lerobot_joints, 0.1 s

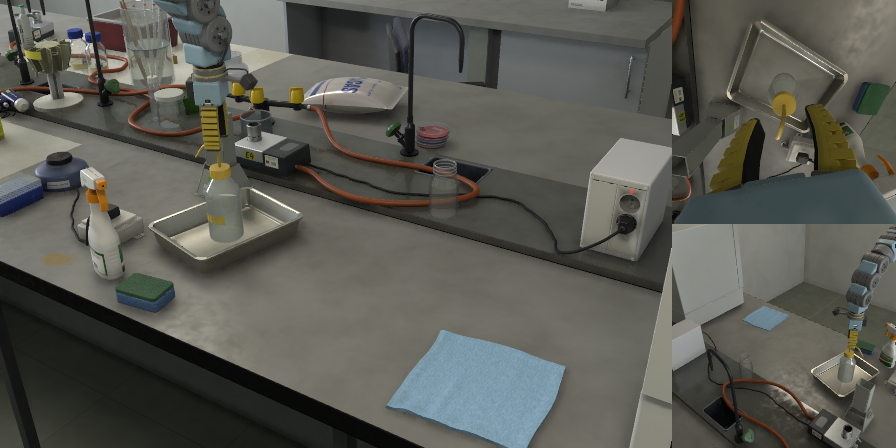R joints -44 32 21 -7 -5 -22 55, 752 176 1125, 0 0 -100, -77 -64 0, 56. Torso joints 525. Base. Camera -117 -1034 1727, 62 62 -48, 70 -71 -3
{"j1.pos": -44.4, "j2.pos": 32.3, "j3.pos": 20.8, "j4.pos": -6.9, "j5.pos": -4.8, "j6.pos": -22.5, "j7.pos": 54.8, "grip.pos": 61, "t1.pos": 525.3, "forward.pos": 0.0, "left.pos": 0.0, "turn_left.pos": 0.0}

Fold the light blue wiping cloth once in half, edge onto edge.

{"j1.pos": -45.0, "j2.pos": 32.3, "j3.pos": 21.2, "j4.pos": -6.6, "j5.pos": -5.1, "j6.pos": -23.0, "j7.pos": 54.7, "grip.pos": 54, "t1.pos": 522.0, "forward.pos": -0.1, "left.pos": 0.0, "turn_left.pos": 0.0}
